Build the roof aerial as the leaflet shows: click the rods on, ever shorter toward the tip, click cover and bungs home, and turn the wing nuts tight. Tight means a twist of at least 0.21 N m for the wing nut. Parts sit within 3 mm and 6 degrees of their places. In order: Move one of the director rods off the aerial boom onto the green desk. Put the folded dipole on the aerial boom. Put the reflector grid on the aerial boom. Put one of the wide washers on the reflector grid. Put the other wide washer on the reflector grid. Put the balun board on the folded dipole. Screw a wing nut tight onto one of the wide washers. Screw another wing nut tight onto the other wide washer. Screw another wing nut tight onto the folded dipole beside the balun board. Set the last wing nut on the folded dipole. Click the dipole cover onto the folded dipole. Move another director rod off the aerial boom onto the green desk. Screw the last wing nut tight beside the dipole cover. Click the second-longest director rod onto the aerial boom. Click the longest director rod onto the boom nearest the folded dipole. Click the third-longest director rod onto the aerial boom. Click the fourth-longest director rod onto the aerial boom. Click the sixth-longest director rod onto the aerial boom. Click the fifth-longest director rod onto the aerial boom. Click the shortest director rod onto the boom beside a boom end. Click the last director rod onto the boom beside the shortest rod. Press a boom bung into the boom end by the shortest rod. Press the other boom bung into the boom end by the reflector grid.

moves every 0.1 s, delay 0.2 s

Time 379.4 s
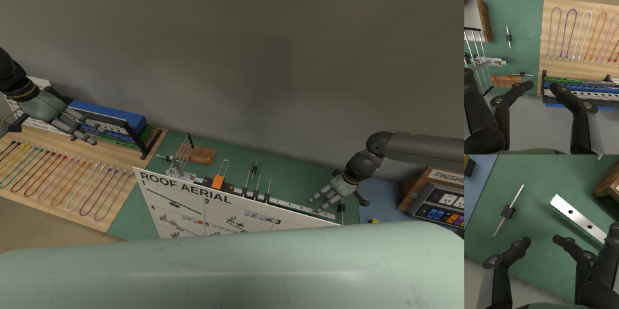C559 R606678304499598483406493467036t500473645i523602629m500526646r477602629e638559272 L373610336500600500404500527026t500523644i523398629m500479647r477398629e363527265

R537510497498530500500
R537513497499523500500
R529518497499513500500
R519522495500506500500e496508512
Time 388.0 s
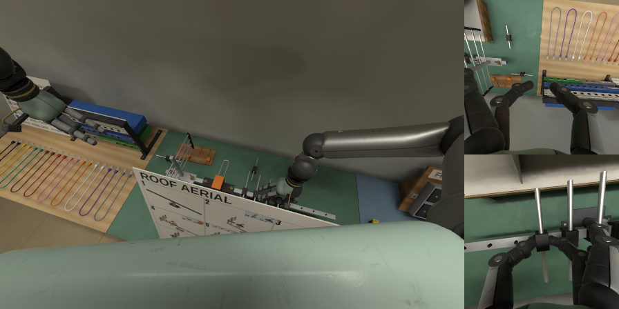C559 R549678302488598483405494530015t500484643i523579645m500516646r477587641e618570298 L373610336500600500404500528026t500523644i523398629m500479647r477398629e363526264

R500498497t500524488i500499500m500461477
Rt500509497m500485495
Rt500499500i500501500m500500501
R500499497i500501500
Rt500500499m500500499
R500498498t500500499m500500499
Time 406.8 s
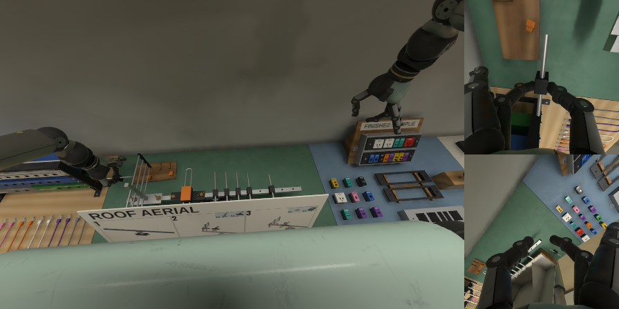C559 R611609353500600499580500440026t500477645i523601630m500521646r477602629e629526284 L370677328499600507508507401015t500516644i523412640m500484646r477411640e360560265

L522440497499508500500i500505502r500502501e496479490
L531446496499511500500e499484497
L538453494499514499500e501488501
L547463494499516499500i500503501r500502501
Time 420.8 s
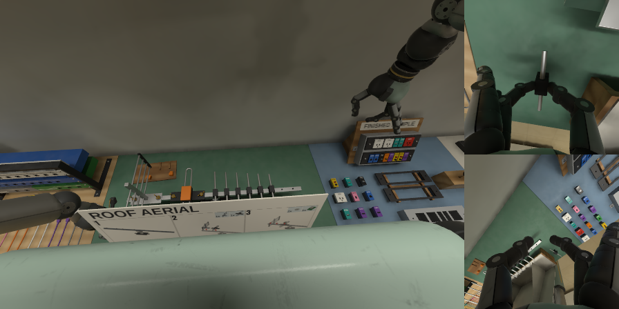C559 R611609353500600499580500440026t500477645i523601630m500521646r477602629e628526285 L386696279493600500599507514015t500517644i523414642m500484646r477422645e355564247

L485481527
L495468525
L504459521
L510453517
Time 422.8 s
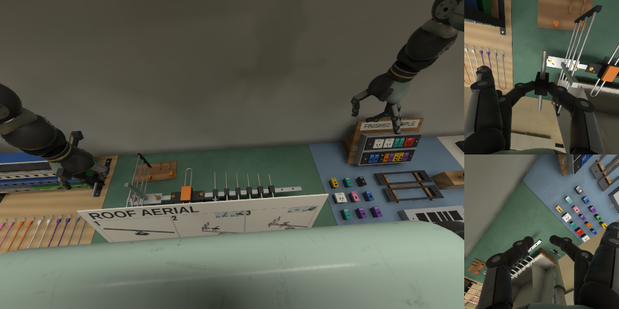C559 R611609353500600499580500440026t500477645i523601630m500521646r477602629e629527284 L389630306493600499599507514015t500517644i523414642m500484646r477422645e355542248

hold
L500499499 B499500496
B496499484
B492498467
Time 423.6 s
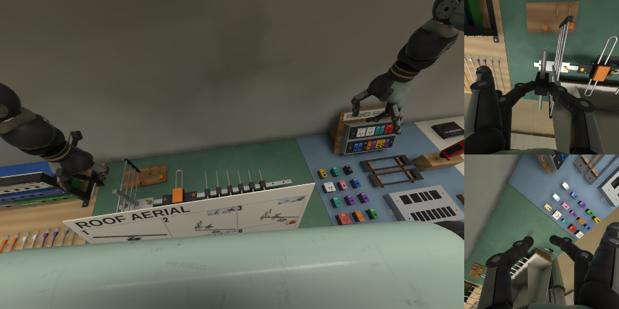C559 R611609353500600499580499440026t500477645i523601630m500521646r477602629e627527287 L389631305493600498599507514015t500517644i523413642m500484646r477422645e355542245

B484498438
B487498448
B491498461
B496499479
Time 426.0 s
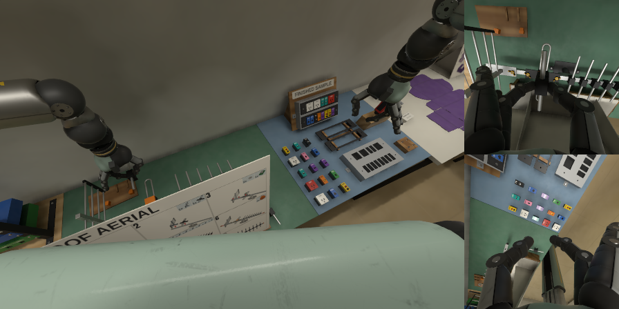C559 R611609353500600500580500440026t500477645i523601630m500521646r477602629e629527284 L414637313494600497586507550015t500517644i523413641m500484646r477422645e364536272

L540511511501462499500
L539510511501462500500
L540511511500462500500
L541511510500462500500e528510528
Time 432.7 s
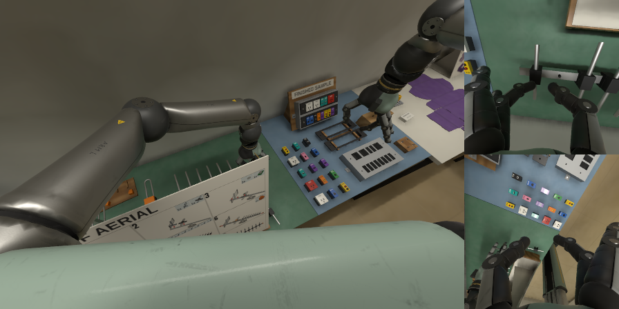C559 R604617348500600499579500439040t500471645i523601630m500528646r477602629e629530282 L517672343508600503409508459019t500520643i523413641m500483645r477422645e447574315

R471540474494506504500 L448478497r500488491e456482500
R472539474495506504500 L449478496m500498500r500490492e457474498
R472539474495506504500 L449478496499500501500i500496497e458473495
R471540473495507504500 L448477496m500499500r500495496e458479491
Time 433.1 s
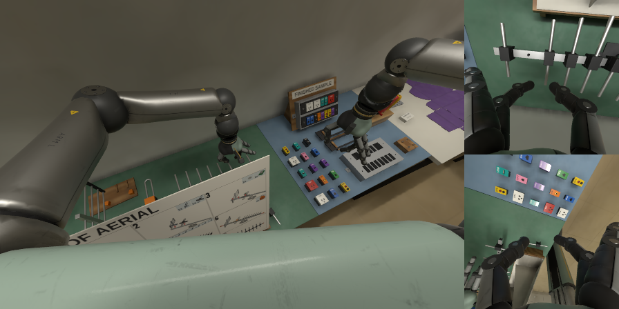C559 R593634338495600492575498434041t500470645i523601630m500528646r477602629e630536284 L497662342507600503409508458024t500522645i523403634m500480646r477405636e426567316

R470540474495507504500e495524510 L448478495499500501500i500496496e459476487
R470539474495506505500e496531508 L448477496499500501500i500497497e461472487
R471539473495506505500e496529509 L448478496e462476482
R472540474495506505500 L448478496499500501500
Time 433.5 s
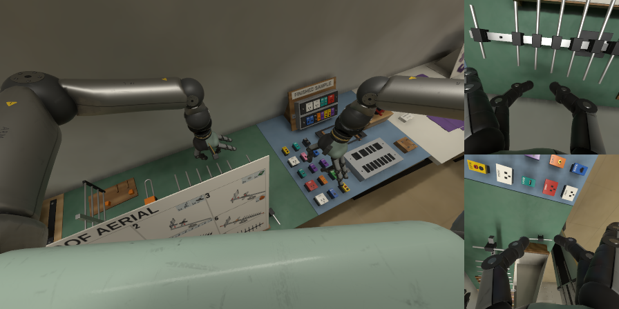C559 R580652327489598485568496427041t500470645i523601630m500528646r477602629e629545288 L475653341506600502409507459026t500522645i523400632m500479646r477398629e407556312

R471539475496506505500 L449478496499500502500i500499499e466479479
R471539474496507505500 L448478496e469473477
R472539474496506504500 L448478497
R472540474496505504500 L448478496499500501500e472481473
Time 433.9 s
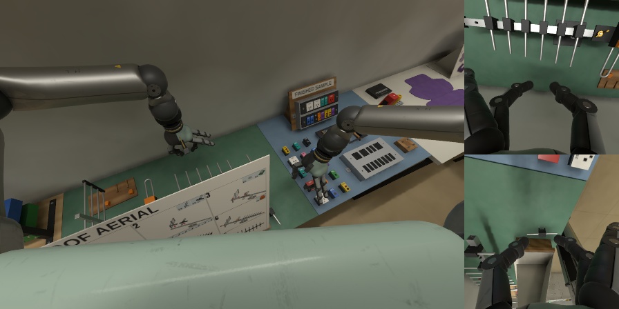C559 R568669316480596478562495421041t500470645i523601630m500528646r477602629e626555292 L453643340505600502409505459026t500522645i523398629m500479646r477397629e390546303

R472539475497504503500 L448478496e476479473
R476535478499503502500 L449478496500500501500e479482473
R480531481500502502500 L449478496500500502500e479490473
R488524487 L449478496499500502500e481493474
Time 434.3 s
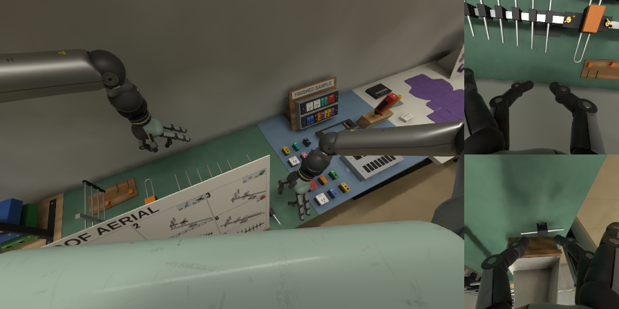C559 R556686306473593474556493417041t500470645i523601630m500528646r477602629e621567297 L431634339504600501409504459026t500522645i523398629m500479646r477397629e377536291

R493516493 L449477496e486488476
R498508497 L449478496e488487476
L450478497e490492479
R501500499 L450478496500500502500e491495481
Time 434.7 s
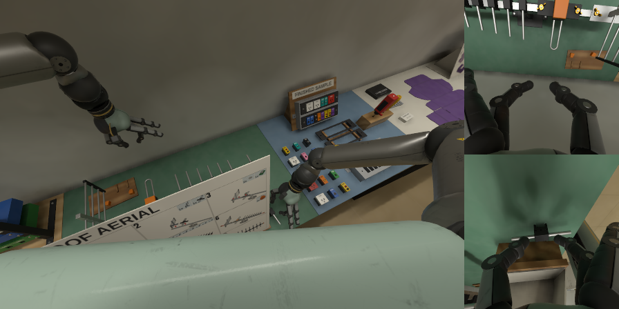C559 R550698300472592474554493416041t500470645i523601630m500528646r477602629e616575299 L408625338502600501409502459026t500522645i523398629m500479646r477397629e369532278

L450478496
L456480497
L462483497
L473488497e500494497
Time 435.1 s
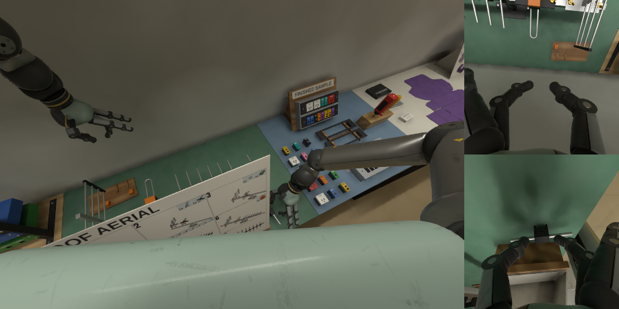C559 R550698300471592475554494416041t500470645i523601630m500528646r477602629e616576299 L386616337501600501409501459026t500522645i523398629m500479646r477397629e364529268

L482491498e502492500
L492494499
hold
hold
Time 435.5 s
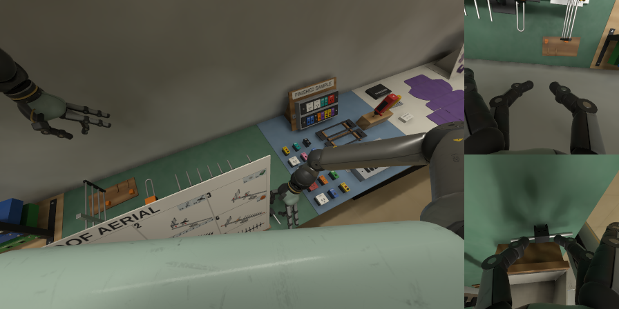C559 R550698300471592475554494416041t500470645i523601630m500528646r477602629e616576299 L373610336501600501409501459026t500522645i523398629m500479646r477397629e363528264

hold
hold
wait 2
L502499498
hold
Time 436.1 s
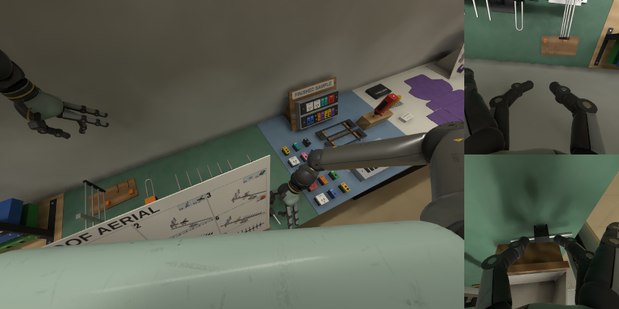C559 R550698300471592474554494416041t500470645i523601630m500528646r477602629e616576299 L373610336500600501409500459026t500522645i523398629m500479646r477397629e363528264

hold
hold
R499504498
R497510497t500502500m500499500
R496514496500499500500t500503499m500497499
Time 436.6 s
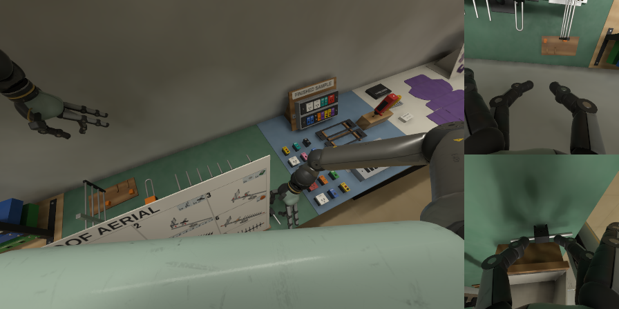C559 R550698300471592475554494416041t500470645i523601630m500528646r477602629e616576299 L373610336500600501409500459026t500522645i523398629m500479646r477397629e362528264

R496515495t500506498i500499501m500492498r500496504
R496514495t500503500i500501499m500498501r500500499
R497511495t500504500m500497501r500501499
R498506497501500501500t500503501m500498501
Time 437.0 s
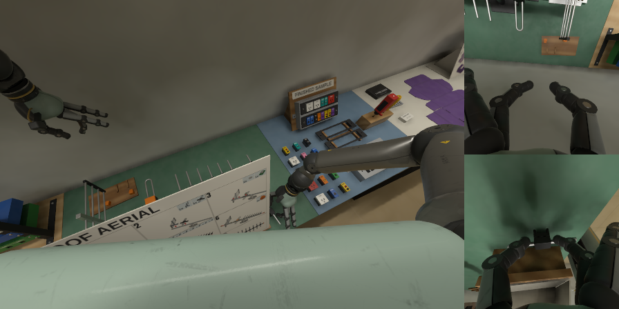C559 R548704299472592474555494417036t500472645i523601631m500526646r477602630e613580300 L373610336500600501409500459026t500522645i523398629m500479646r477397629e363528264

R500503498t500504500i500502498m500496500
Rt500504500m500495500
Rt500499500
Rt500502500i500502498m500496499r500499501
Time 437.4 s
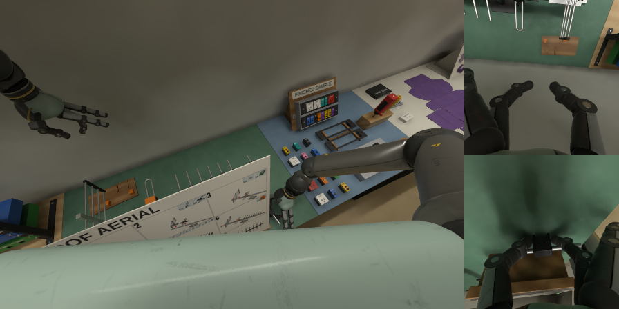C559 R547707298471592475555494417029t500476645i523601631m500522646r477603629e612582300 L373610336500600501409500459026t500522645i523398629m500479646r477397629e363528264

Rt500505498i500499501m500493497r500494505
Rt500504499i500497503m500496498
Rt500505499m500496499r500494505
Rt500504499i500497502r500494505
Rm500495499r500494505
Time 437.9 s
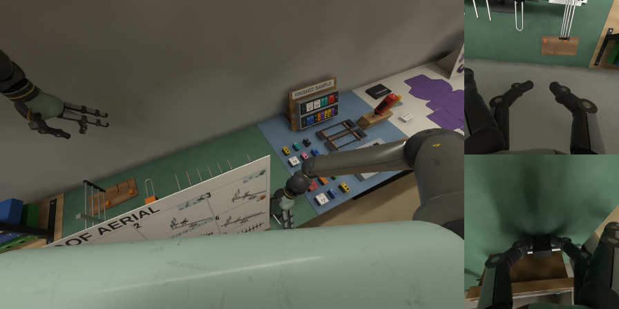C559 R547707298471592475555494417026t500477645i523599632m500521646r477599632e612582300 L373610336500600501409500459026t500522645i523398629m500479646r477397629e363528264

Ri500498502r500495503
Ri500496503r500499501
hold
Ri500498501r500499501
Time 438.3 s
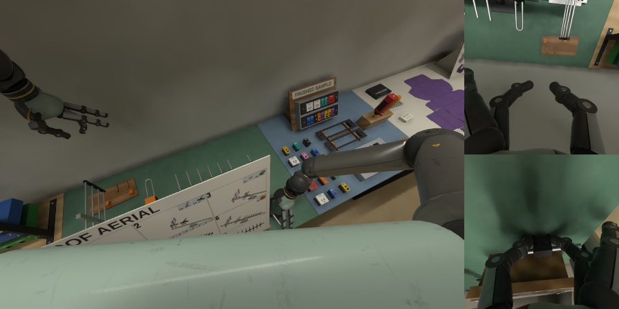C559 R547707298471592475555494417026t500477645i523596635m500521646r477593637e612582300 L373610336500600501409500459026t500522645i523398629m500479646r477397629e363528264

R502497500i500499501r500501499
R503491501500500499500
R507488505i500498501
R513488509i500502499r500499500
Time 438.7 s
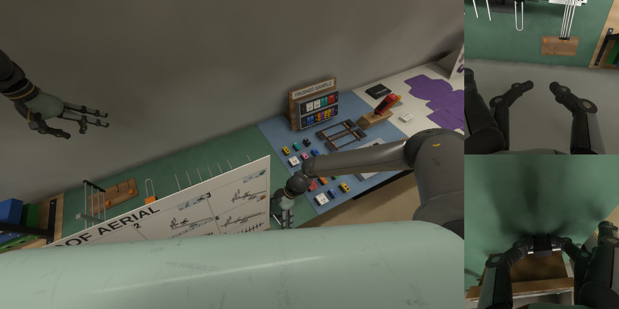C559 R547707298471592475555494417026t500477645i523593637m500521646r477592638e612582299 L373610336500600501409500459026t500522645i523398629m500479646r477397629e363528264

R515492510
R511500506i500500499r500497502
R506504503i500499500r500498502
hold
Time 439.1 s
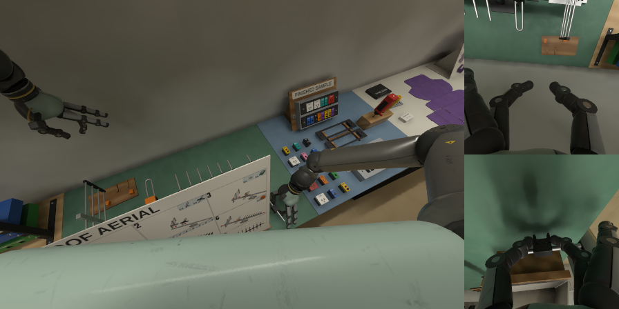C559 R552703302472593475555494417026t500477645i523594637m500521646r477592637e615578299 L373610336500600501409500459026t500522645i523398629m500479646r477397629e363528264

Ri500498501 L500499499
Rr500501499
hold
R501501499
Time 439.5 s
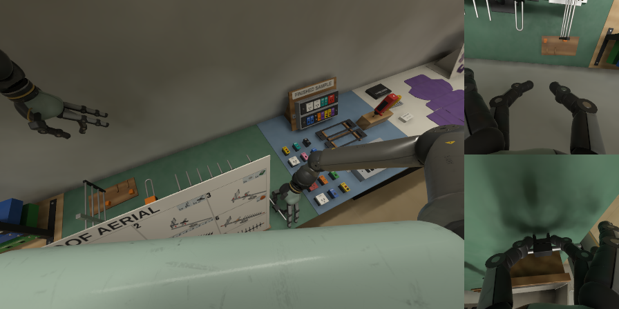C559 R553704302472592474555494417026t500477645i523591637m500521646r477591639e615578299 L373610336500600501409500459026t500522645i523398629m500479646r477397629e363528264

R501503500r500499500
R501505500
R501505500
R501505499
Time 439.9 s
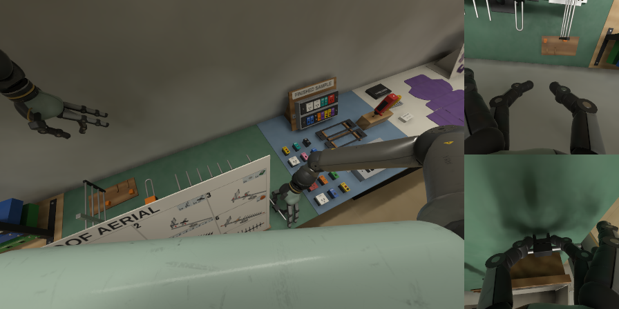C559 R553705303472592474555494417026t500477645i523590638m500521646r477591638e615579299 L373610336500600501409500459026t500522645i523398629m500479646r477397629e362528264

R501504499
R501504499
R500503499
R500503499
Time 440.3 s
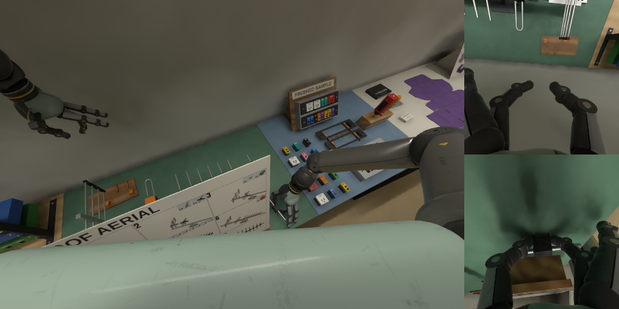C559 R553707303472592474555494417026t500477645i523590638m500521646r477590638e614580299 L373610336500600501409500459026t500522645i523398629m500479646r477397629e363528264

R501499499m500493498r500499501
Ri500498501
Ri500498502r500498502
R500500499i500498502
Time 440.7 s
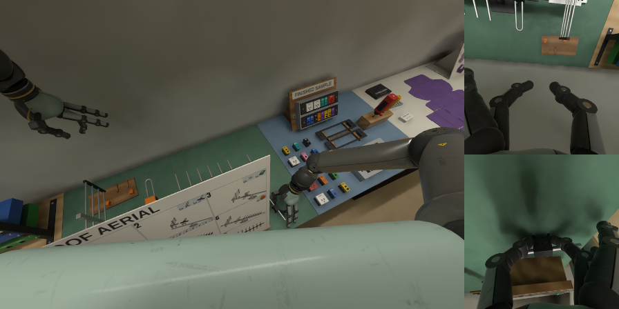C559 R554707303472593475555494417026t500478644i523590638m500522646r477590638e614581299 L373610336500600501409500459026t500522645i523398629m500479646r477397629e363528264

Rr500498501
hold
Rt500502500m500495499r500500499
R500499499t500501500m500499500r500501499
Rt500499500i500501499m500501500
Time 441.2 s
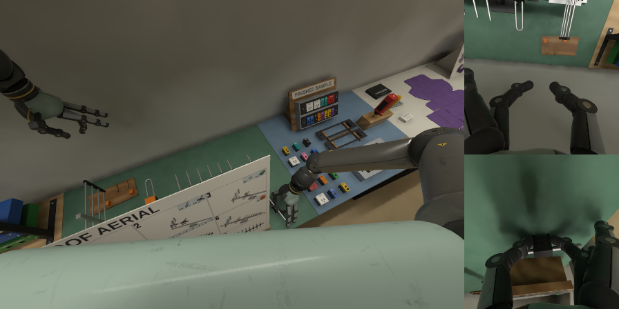C559 R553707303472593475555494417026t500477645i523588640m500521646r477587640e614581299 L373610336500600501409500459026t500522645i523398629m500479646r477397629e363528264

Rr500501500
R501499499t500499500m500501500
Rt500499500m500501500
R501497500t500496500m500504500
R503491501t500496500
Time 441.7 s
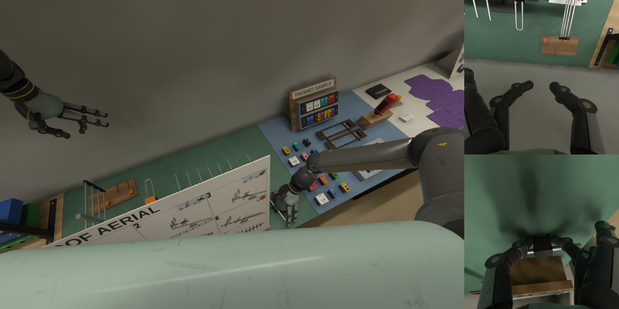C559 R553707303472592474555494417029t500476645i523589639m500523647r477589639e614581299 L373610336500600501409500459026t500522645i523398629m500479646r477397629e363528264

R504485503501498500500t500496500i500503498r500503498
R504481503501493499500i500508495m500502500r500508494
R503481502502486497500t500498500i500510493r500511492
R501485502504476495500i500509493r500510493e488492514
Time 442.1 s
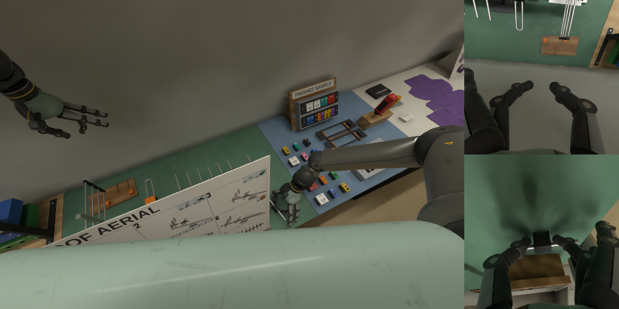C559 R554704304472593475556494417036t500473645i523589639m500526647r477589639e615578299 L373610336500600501409500459026t500522645i523398629m500479646r477397629e363528264

R498489500506467494500t500501500i500506495m500499500r500508494e482497517
R497491498507464495500t500501500i500504496e481500516
R497491497508463495500e483501513
R497491496509463496500i500503498e483498513
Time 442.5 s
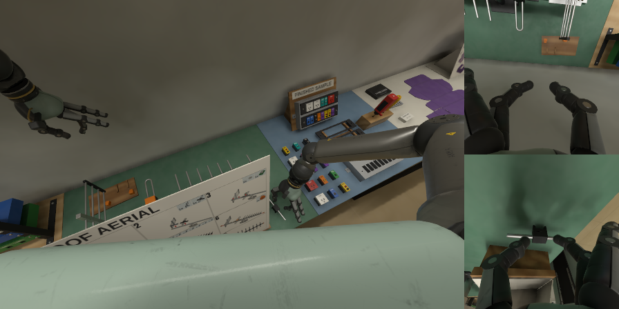C559 R555697304487595473580494440038t500471645i523598633m500527647r477601631e611575304 L373610336500600501409500459026t500522645i523398629m500479646r477397629e362528264

R496492495509463498500e484495513
R496493494509462499500e491502506
R496494493509463500500e497504501
R496494494508467501500
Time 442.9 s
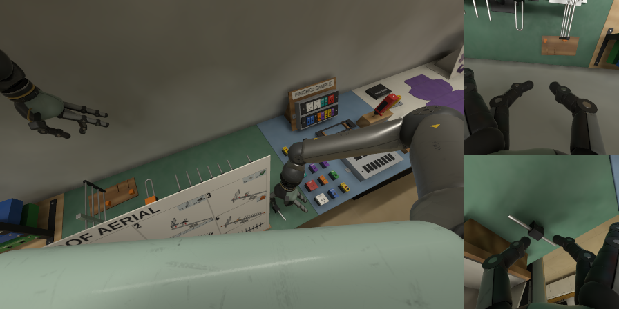C559 R554694304504599484599494490037t500472645i523603629m500526647r477603629e605574309 L373610336500600501409500459026t500522645i523398629m500479646r477397629e363528264

R497495495507471502500e504501497
R496496494506477502500e508507492
R497498494504484502500
R498504497502492501500
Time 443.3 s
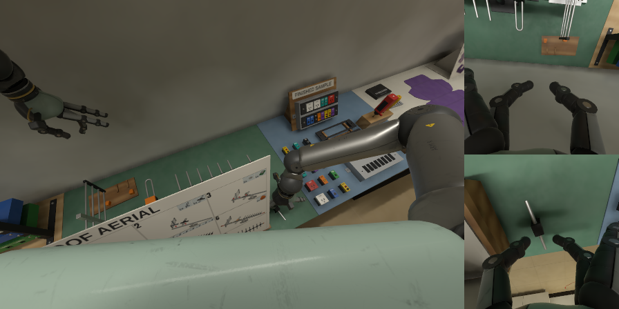C559 R552691302508600499592493539037t500472645i523602630m500526647r477603629e605575309 L373610336500600501409500459026t500522645i523398629m500479646r477397629e363528264

R500509498
R501507499
R501502500500500501500
hold
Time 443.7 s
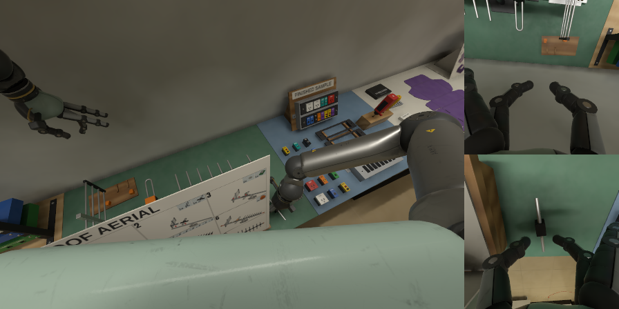C559 R551693301506600504585492552037t500472645i523601630m500526647r477603629e606577307 L373610336500600501409500459026t500522645i523398629m500479646r477397629e363528264

hold
R501505498500499500500
R501510499t500502500m500498500
R501514499500499500500t500503500i500501499m500495499r500499500
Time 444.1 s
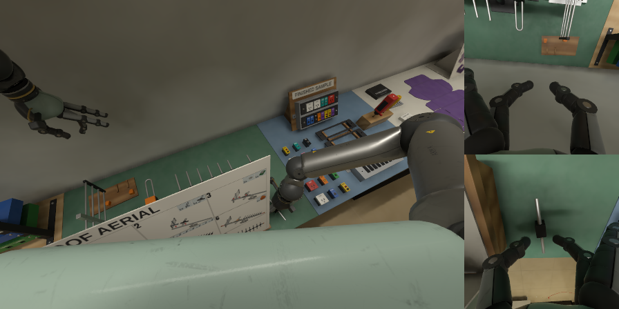C559 R551694301506600504585493553037t500472645i523601630m500526647r477603629e607577306 L373610336500600501409500459026t500522645i523398629m500479646r477397629e363528264

R501516500500498500500t500510497i500499501m500485495r500497502
R501515500t500502500i500501499m500498500r500500499
R502512499500499500500t500504500m500498501r500502499
R501507499t500502501m500500502
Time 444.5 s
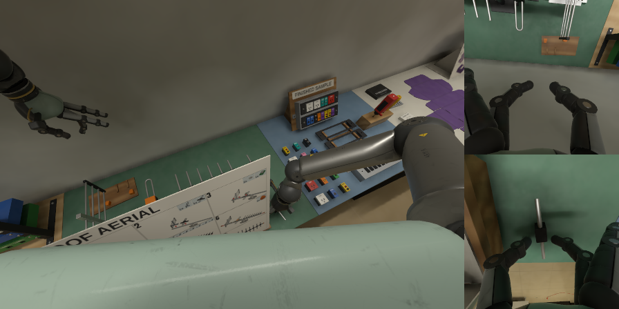C559 R551699301506600504584493555028t500475645i523601631m500521646r477601630e605580306 L373610336500600501409500459026t500522645i523398629m500479646r477397629e363528264

R501503499t500503501m500497501
Rt500504500m500496500
R501500499t500504500m500496500
Rt500505498m500491497r500499501
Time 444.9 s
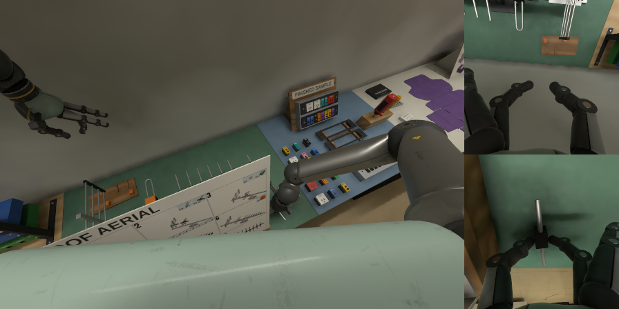C559 R551703301506600504583493555022t500479645i523601631m500518646r477603628e604582306 L373610336500600501409500459026t500522645i523398629m500479646r477397629e363528264

Rt500518492i500499501m500471486r500497503
R501498499t500530483i500496503m500456470r500494505
R501492499t500534480i500493506m500453464r500493506
R501485500i500493506r500493505
R500476506i500494505m500453465r500494505
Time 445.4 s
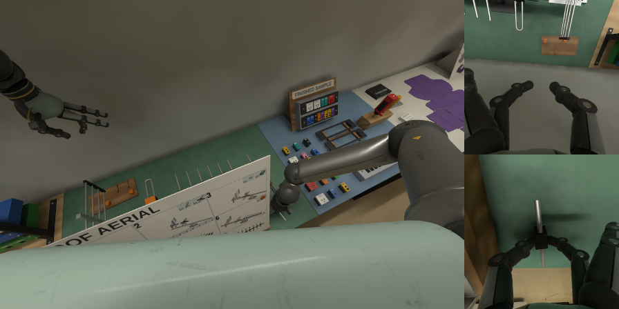C559 R551703301506600504583493555015t500482644i523598633m500515646r477599632e604582306 L373610336500600501409500459026t500522645i523398629m500479646r477397629e363528264

R498469515500501500500i500494504r500493505
R496467528500503500500t500532482r500493504
R494468538500504500500r500496503
R492469545500504500500i500496502
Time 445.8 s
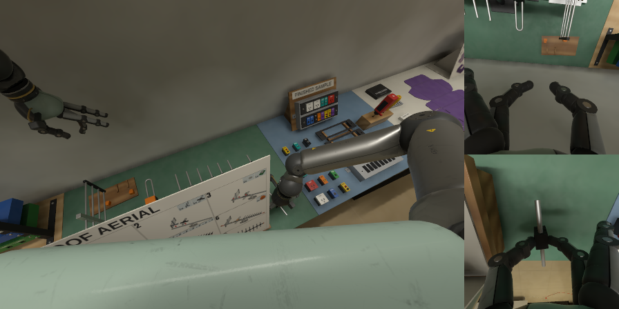C559 R550692305506600504584493555015t500483643i523590639m500515646r477592638e606577307 L373610336500600501409500459026t500522645i523398629m500479646r477397629e363528264

R490471546500504500500i500495503r500503498
R483471542500504500500
R476471537500504500500i500495503e474481519
R467470529500504500500r500499500e468483520
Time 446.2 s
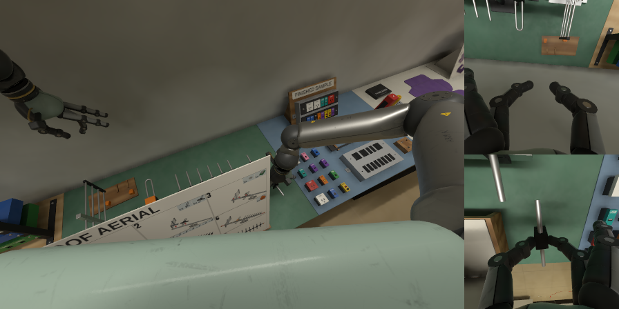C559 R547679325506600504587493549015t500483643i523586641m500515646r477588640e604568311 L373610336500600501409500459026t500522645i523398629m500479646r477397629e363528264

R460471521500504500500
R455474514500504499500r500497501
R455478510500503499500r500495503
R459488506500502500500m500453464r500494503
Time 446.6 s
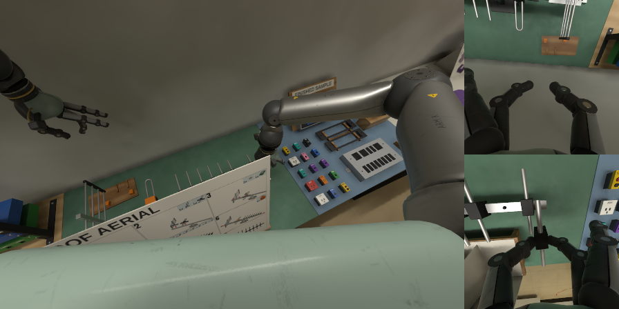C559 R531666337506600503590493544015t500483643i523582644m500515646r477587641e592561319 L373610336500600501409500459026t500522645i523398629m500479646r477397629e363528264

R468500504
R480515502
R491524501r500497501
R498525500r500497501
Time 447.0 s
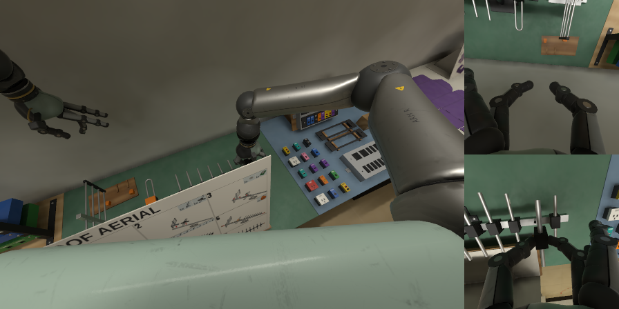C559 R515663340506600503591493541015t500483643i523582644m500515646r477581644e576560324 L373610336500600501409500459026t500522645i523398629m500479646r477397629e363528264

R500518499
R501509499
hold
hold
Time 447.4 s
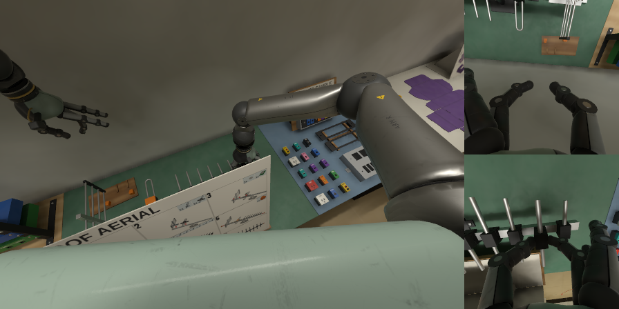C559 R513673340506600502591493541015t500483643i523582644m500515646r477578645e571566324 L373610336500600501409500459026t500522645i523398629m500479646r477397629e363528263

hold
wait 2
R500502499500500499500
R499505498499500498500
R500506498499500498500
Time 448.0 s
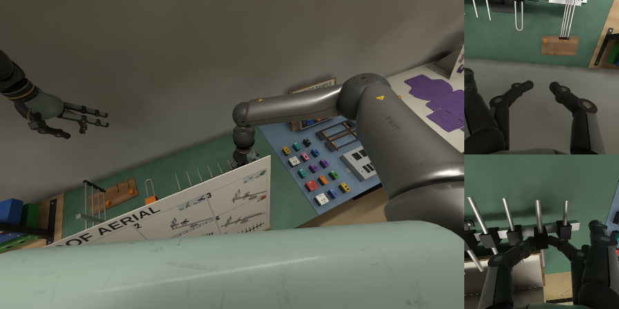C559 R513673340506600503591493541015t500483643i523582644m500515646r477578645e571566324 L373610336500600501409500459026t500522645i523398629m500479646r477397629e363528264

R500505499
R501504499
R502503499
R502504499
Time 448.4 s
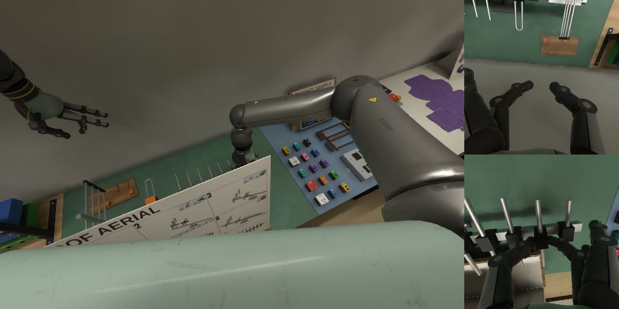C559 R513676340509600501591491541015t500483643i523582644m500515646r477578645e568568324 L373610336500600501409500459026t500522645i523398629m500479646r477397629e363528263

R501505499
R500507498
R500508499
R501509499
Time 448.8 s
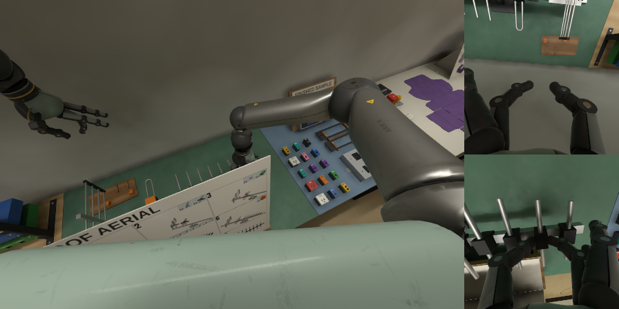C559 R513678340509600502591491541015t500483643i523582644m500515646r477578645e568569324 L373610336500600501409500459026t500522645i523398629m500479646r477397629e363528264

R501511499
R502511499
R502510499
R502506499m500452466
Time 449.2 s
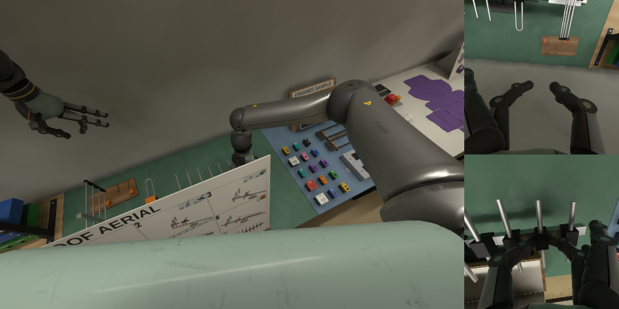C559 R513679341509600502591491541014t500484643i523582644m500516645r477578645e567570325 L373610336500600501409501459026t500522645i523398629m500479646r477397629e363528265

R502502499
R502499499
R502497499
R501497499
